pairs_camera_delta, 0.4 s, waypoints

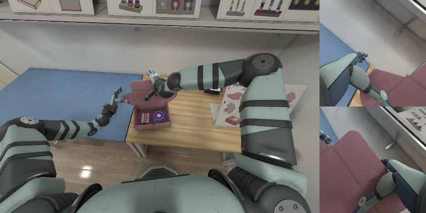R -45 -131 623, -17 14 97, -32 -94 8, 81, tips 13 -31 88, 18 110 89, 3 111 91, -11 111 88. L -211 -76 667, 84 -43 32, 54 68 -50, 81, tips 13 31 89, 18 -110 89, 3 -110 90, -11 -111 87. Base. Head -6 55. Camera 674, 0 -57 -82

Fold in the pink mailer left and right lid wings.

R: position x=+1 y=+16 z=+0 rotation rx=+1.0 ry=-0.5 rz=+0.3 index index_x=+0 index_y=+0 index_z=+0 middle middle_x=+0 middle_y=+0 middle_z=+0 ring ring_x=+0 ring_y=+0 ring_z=+0 | L: position x=+0 y=+0 z=+0 thumb thumb_x=+0 thumb_y=+0 thumb_z=+0 index index_x=+0 index_y=+1 index_z=+1 middle middle_x=+0 middle_y=+0 middle_z=+0 ring ring_x=+0 ring_y=+0 ring_z=+0 | base forward=+0 left=+0 turn_left=+0.0
